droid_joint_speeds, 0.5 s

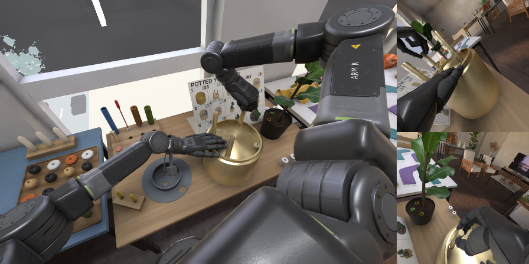R joints 127 63 -140 101 96 -112 -164, 333 -490 281, 6 -28 -96, -95 -31 3, 12, tips 15 32 124, 24 59 126, 7 58 126, -10 43 56, -22 41 51. L joints 63 -9 -90 66 102 -40 -52, 326 -284 125, -7 -28 -96, 29 91 -29, 30, tips 56 -104 74, 27 -144 97, 4 -154 100, -18 -145 97, -40 -123 85. Torso joints 317. Base. Head -38 48. Camera 64 -50 686, 51 -41 -76, -62 -79 1

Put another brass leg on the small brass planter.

[-0.43, 0.58, 0.91, 0.14, -0.19, 0.01, -0.29, 0.71, 0.000, -0.015, 0.001, 0.000, 0.021, 0.000, 0.000, 0.021, 0.001, 0.000, -0.005, 0.005, -0.001, -0.002, 0.004, 0.00, 0.00, 0.00, 0.00, 0.00, 0.00, 0.00, 0.84, 0.000, 0.000, 0.000, 0.000, 0.000, 0.000, 0.000, 0.000, 0.000, 0.000, 0.000, 0.000, 0.000, 0.000, 0.000, 0.000, 0.000, 0.000, 0.000, 0.00, 0.00]
